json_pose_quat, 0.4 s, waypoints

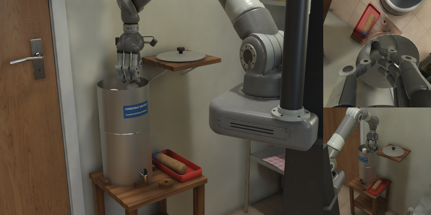R 662 -196 912, -1 5 -100, -19 98 5, 6, tips 0 -16 176, 30 13 178, 0 13 178, -30 13 178. Base. Camera -351 1169 1356, 51 -80 -32, -84 -53 -3
{"arm": {"position": [0.662, -0.196, 0.912], "rotation": [0.002, 0.096, -0.995, -0.023], "gripper": 0.006, "thumb": [0.000, -0.016, 0.176], "index": [0.030, 0.013, 0.178], "middle": [0.000, 0.013, 0.178], "ring": [-0.030, 0.013, 0.178]}, "base": [0.000, 0.000, 0.000]}

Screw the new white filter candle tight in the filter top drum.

{"arm": {"position": [0.662, -0.196, 0.890], "rotation": [0.002, 0.087, -0.996, -0.023]}}
